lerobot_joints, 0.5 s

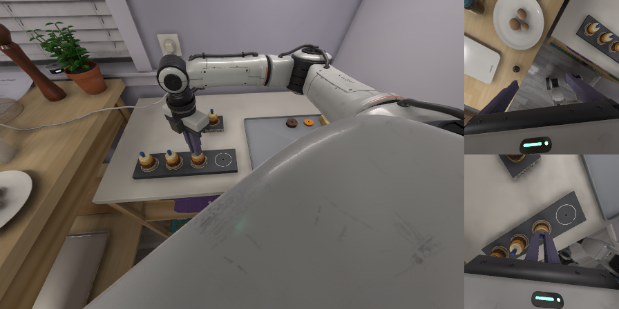R joints 78 42 -81 101 82 -93 136, 463 -187 86, -1 0 -100, -98 -22 1, 12. L joints 132 47 -110 99 119 -98 49, 428 241 317, 0 0 -100, 0 -100 0, 128. Torso joints 336. Base. Head -42 53. Camera 125 -50 517, 45 -40 -80, -67 -74 0
{"right_j1.pos": 77.9, "right_j2.pos": 41.5, "right_j3.pos": -80.6, "right_j4.pos": 100.9, "right_j5.pos": 81.6, "right_j6.pos": -93.2, "right_j7.pos": 135.9, "right_grip.pos": 9, "left_j1.pos": 132.1, "left_j2.pos": 47.0, "left_j3.pos": -109.8, "left_j4.pos": 99.4, "left_j5.pos": 119.4, "left_j6.pos": -97.6, "left_j7.pos": 49.5, "left_grip.pos": 100, "t1.pos": 336.0, "forward.pos": 0.0, "left.pos": 0.0, "turn_left.pos": 0.0, "pan.pos": -42.0, "tilt.pos": 53.0}

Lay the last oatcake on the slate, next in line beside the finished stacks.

{"right_j1.pos": 80.4, "right_j2.pos": 42.0, "right_j3.pos": -81.0, "right_j4.pos": 101.6, "right_j5.pos": 83.7, "right_j6.pos": -94.2, "right_j7.pos": 136.2, "right_grip.pos": 19, "left_j1.pos": 132.2, "left_j2.pos": 47.0, "left_j3.pos": -109.7, "left_j4.pos": 99.3, "left_j5.pos": 119.4, "left_j6.pos": -97.7, "left_j7.pos": 49.4, "left_grip.pos": 100, "t1.pos": 334.9, "forward.pos": -0.1, "left.pos": 0.0, "turn_left.pos": 0.0, "pan.pos": -41.9, "tilt.pos": 53.0}
